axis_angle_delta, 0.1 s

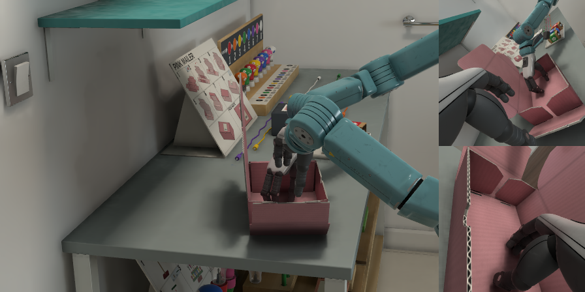R 513 -21 18, 1 0 -100, 52 86 0, 44, tips 14 16 125, 21 77 126, 4 73 125. L 470 217 171, 15 -30 -94, -40 85 -33, 72, tips 15 -3 126, 21 -92 126, 4 -90 125. Base. Camera 331 1531 653, 20 -93 -30, -98 -20 -3

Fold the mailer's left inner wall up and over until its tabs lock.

right position: -0.2 -0.4 -1.3; rotation: -0.66 0.65 -0.37 0.4; gripper: 2.9; thumb: 0.2 0.4 0.0; index: -0.1 -0.5 0.0; middle: 0.1 0.1 0.0
left position: -1.5 4.9 -1.3; rotation: -0.88 -0.39 0.28 7.0; gripper: 6.6; thumb: 0.0 -0.3 -0.2; index: 0.0 0.3 0.0; middle: 0.0 0.4 0.0
base: 0.0 0.0 0.0
